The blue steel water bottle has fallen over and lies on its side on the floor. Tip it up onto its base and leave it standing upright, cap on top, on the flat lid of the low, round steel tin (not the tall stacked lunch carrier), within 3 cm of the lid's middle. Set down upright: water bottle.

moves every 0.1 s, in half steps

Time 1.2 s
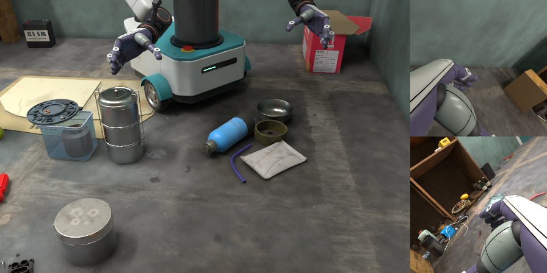C533 R452595485532521408406500467093t515490622i521603619m504605623r487605619l472601598e420531573 L572597532446527420416489553093t515510622i521397619m504395623r487394619l472399598e561540649

R500502500 L500502498
R508504501501494504500 L500502498
R519504507501484508500
R531506513502476512500
R538508518501470516500 L498502500
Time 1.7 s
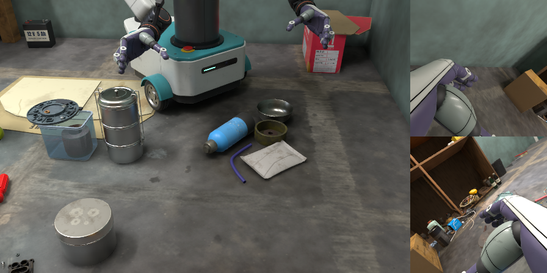C533 R458596487543524413411494455093t515490622i521603619m504605623r487605619l472602598e419530572 L572597532446527420416489553093t515510622i521397619m504395623r487394619l472399598e561540649

R542512517501468516500
R542514517501468516500
R541518515501468518500
R541522515501468518500
R543524513503468516500
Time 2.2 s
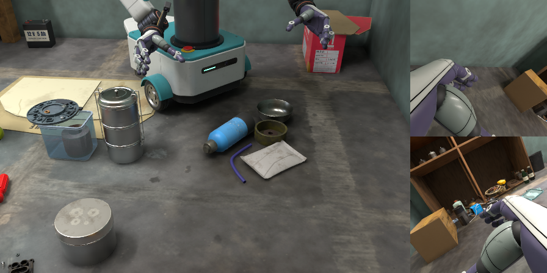C533 R470600492562533429431481430093t515490622i521603619m504605623r487605619l472602598e415529567 L572597532446527420416489553093t515510622i521397619m504395623r487394619l472399598e561540649

R543526513503466516500
R543528513501466516500
R541530513501468518500
R541530511503468518500
R541534511503468516500e495506462
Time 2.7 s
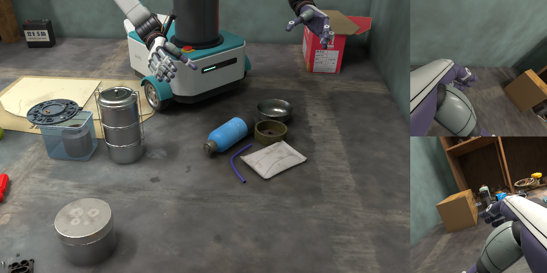C533 R482608497574546451459473413093t515490622i521603619m504605623r487605619l472602598e414531559 L572597532446527420416489553093t515510622i521397619m504395623r487394619l472399598e561541649

R541536511501466516500
R541536511501466518500
R539538511503468518500
R538538510503468518500
R536540510503466518500
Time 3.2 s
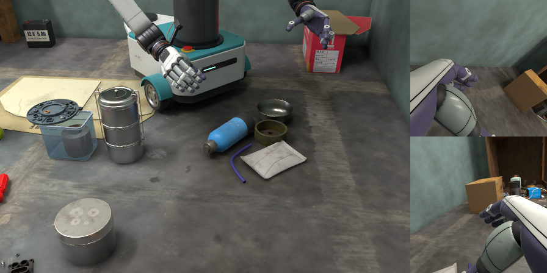C533 R493618501577558475492470405093t515490622i521603619m504605623r487605619l472602598e415534549 L572597531446527420416489553093t515510622i521397619m504395623r487394619l472399598e561540649

R534540508503468516500 L500502500
R534540506501468516500
R532540509501466518500
R530540509503466518500
R528540507503468518500
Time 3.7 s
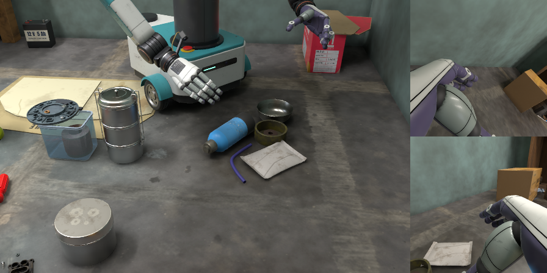C533 R502629504571571499526473408093t515490622i521603619m504605623r487605619l472602598e418537538 L572597532446527420416489553093t515510622i521397619m504395623r487394619l472399598e561540649

R527540505501468518500
R525540506501468518500
R523540504503468518500
R521538504503468516500
R517536505501468516500
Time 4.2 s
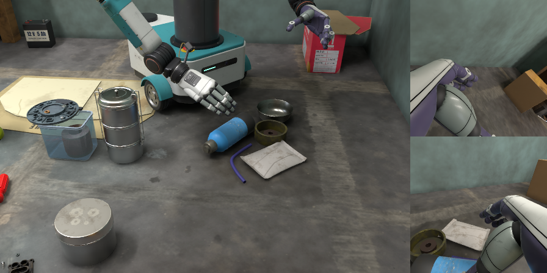C533 R508640507556581520557480420093t515490622i521603619m504605623r487605619l472602598e424540525 L573597532446527420416489553093t515510622i521397619m504395623r487394619l472399598e561540649

R513532504501470516500
R509528505503474516500
R506524501502478512500
R502514502501486508500
R496504503
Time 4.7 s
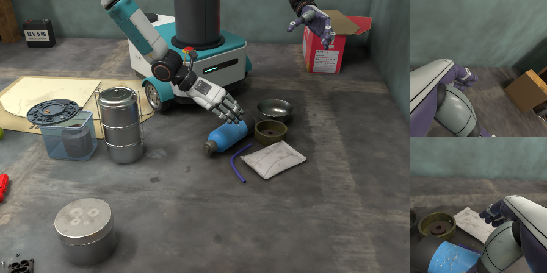C533 R511646507542586530573488433093t515490622i521603619m504605623r487605619l472602598e431541513 L573597531446527420416489553093t515510622i521397619m504395623r487394619l472398598e561540649

R493500507
R496502503500500500500 L500500498
R500502498 L501500494
R501502496 L501502494
R503504493 L503502495
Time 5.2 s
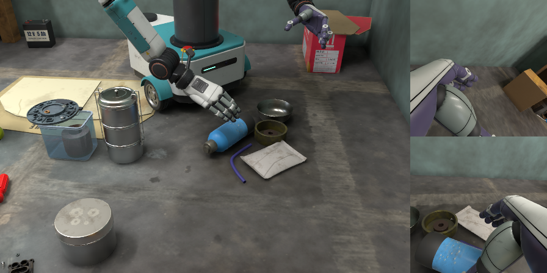C533 R509646509541586530573488433093t515490622i521603619m504605623r487605619l472602598e429541515 L571597532446527420416489554093t515510622i521397619m504395623r487394619l472399598e560540650

R505512495e502508502 L506510497e514504500
R504524499e500522510 L504524497e530512499
R500536502e497534515 L502536500502500502500e536520500
R502536500e496536513 L502536500e535522500
R505526495e496526511 L504522497500500498500e530516499
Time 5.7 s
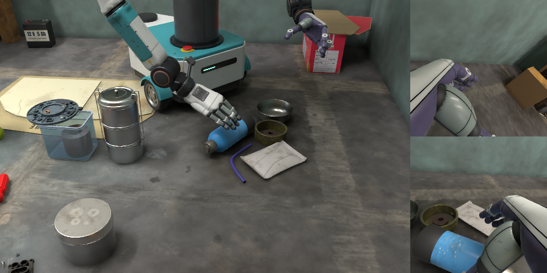C533 R509652508541586530573488433093t515490622i521603619m504605623r487605619l472602598e429547517 L572604532445527421416488553093t515510622i521397619m504395623r487394619l472399598e567544649

R505510493 Le522504500
hold
R500502500
hold
hold
